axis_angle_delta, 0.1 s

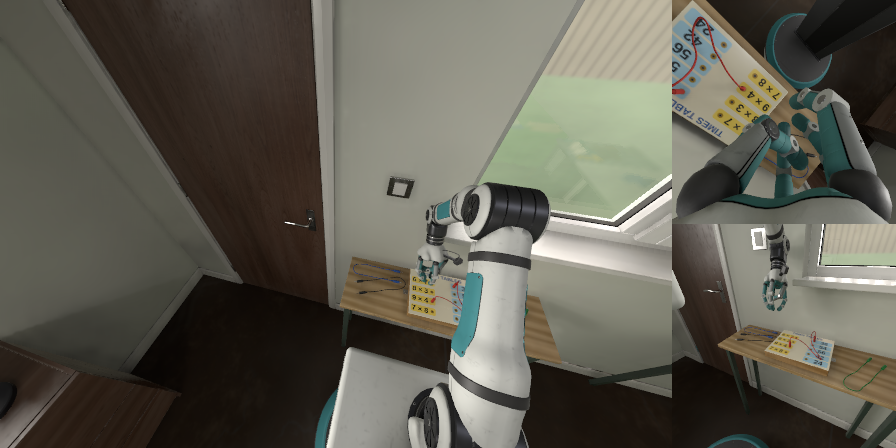R 523 -32 235, -47 -12 -87, 11 98 -19, 27, tips 0 28 100, 23 -8 147, 11 15 147, -11 15 147, -24 -8 147. Base. Camera 20 207 1016, 65 17 -74, 25 -97 0

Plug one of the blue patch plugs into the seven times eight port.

position: 1.7 5.0 -2.1; rotation: -0.80 -0.26 0.54 18.5; gripper: 2.7; thumb: 0.0 0.0 0.0; index: 0.0 0.0 0.0; middle: 0.0 0.0 0.0; ring: 0.0 0.0 0.0; little: 0.0 0.0 0.0
base: 0.0 0.0 0.0
